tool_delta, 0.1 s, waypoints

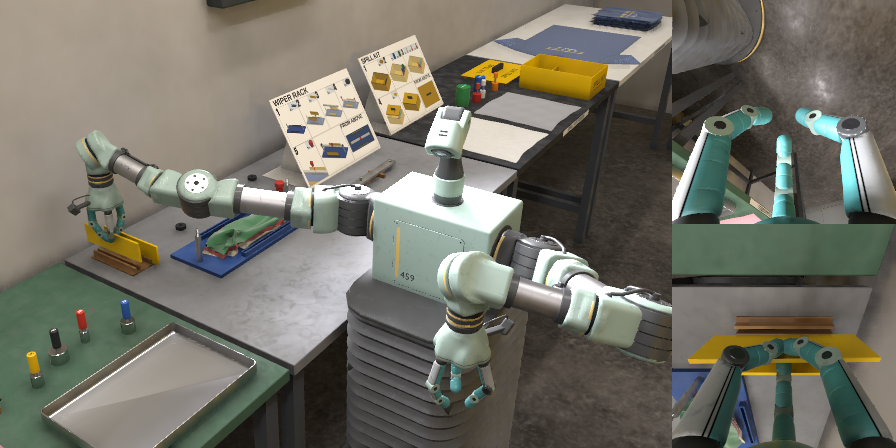R -570 915 1625, 0 100 0, -43 0 90, 1, tips 0 -7 145, 5 2 146, -11 6 146. L 208 851 964, 0 100 0, 83 0 -56, 31, tips 0 23 147, 20 -12 147, -21 -12 146. Base. Camera 1822, 0 48 88, 100 0 0

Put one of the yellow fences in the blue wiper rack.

R478500420500500500522t500521486i474485477m527484478 L500501499500500500501i500500500m500499500 B501500501
